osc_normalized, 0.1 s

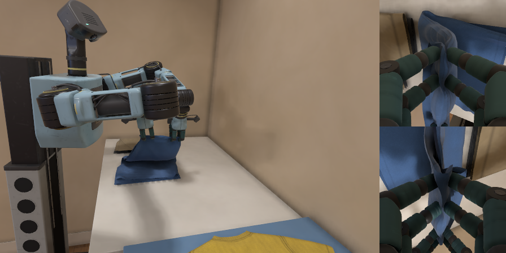R 308 83 177, 16 44 -88, -10 90 43, 3, tips 18 -9 128, 19 10 129, -19 8 128, -19 -7 128. L 430 96 168, -5 43 -90, 9 -90 -43, 3, tips 18 10 128, 19 -9 129, -19 -9 129, -19 8 128. Base. Camera 304 -890 492, 18 95 -26, 98 -17 7

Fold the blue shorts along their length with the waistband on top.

[0.004, -0.029, -0.027, 0.007, 0.000, -0.001, 1.00, 0.000, 0.000, 0.000, 0.000, 0.000, 0.000, 0.000, 0.000, 0.000, 0.000, 0.000, 0.000, 0.004, -0.025, -0.029, 0.008, 0.002, 0.002, 1.00, 0.000, 0.000, 0.000, 0.000, 0.000, 0.000, 0.000, 0.000, 0.000, 0.000, 0.000, 0.000, 0.000, 0.000, 0.000]
